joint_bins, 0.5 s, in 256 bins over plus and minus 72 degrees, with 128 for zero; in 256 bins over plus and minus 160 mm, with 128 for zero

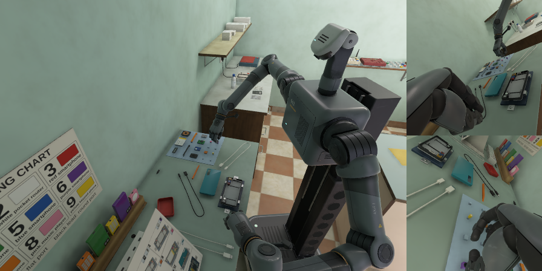R joints -9 96 -26 122 106 -25 -44, 405 -347 866, 0 1 -100, 62 79 1, 4, tips 17 32 108, 25 61 109, 6 44 75, -13 40 67. L joints -11 39 16 99 -78 87 105, 408 284 981, 8 -43 -90, -34 84 -43, 0, tips 16 -41 123, 24 -52 125, 6 -51 124, -13 -52 121. Torso joints 716. Base. Camera 530 687 1687, -3 -80 -60, -100 6 -3

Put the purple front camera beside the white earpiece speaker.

127 121 130 119 136 120 111 11 128 128 128 128 128 128 128 128 128 128 128 128 128 128 128 128 128 128 128 0 128 128 128 128 128 128 128 128 128 128 128 128 128 128 128 128
